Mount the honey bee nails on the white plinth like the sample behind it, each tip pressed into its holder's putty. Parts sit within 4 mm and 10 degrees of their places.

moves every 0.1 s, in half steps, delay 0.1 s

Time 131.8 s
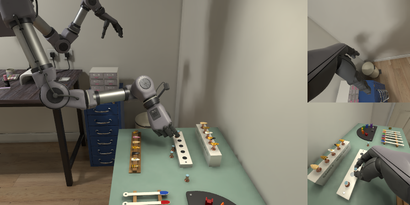C525 R522618437553583518514512402000t514538624i521556625m505544566r488541559l473539553e414578431 L437553604500600500413500451096t515512623i526395624m505394625r484394622l460398603e361564594

R513516507
R507518504
R504518503
R502514500
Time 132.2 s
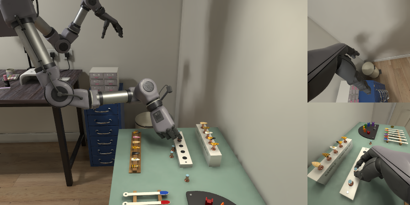C525 R526622438553583518514512402000t514538624i521556625m505544566r488541559l473539553e417578434 L437553604500600500413500451096t515512623i526395624m505394625r484394622l460398603e361564594

R500508500
hold
hold
R500502500t502504499i500495498
Rt501501500i500498500
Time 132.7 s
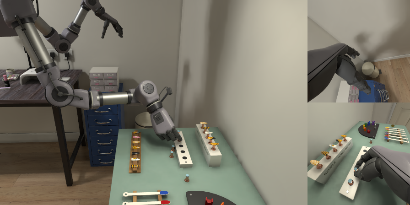C525 R526624438553583518514512402000t514538624i521556625m505544566r488541559l473539553e417578435 L437553604500600500413500451096t515512623i526395624m505394625r484394622l460398603e361564594

Rt499500500i500501500
Rt499499500
R500500500t500499500i500501500
Rt500499500i500501500
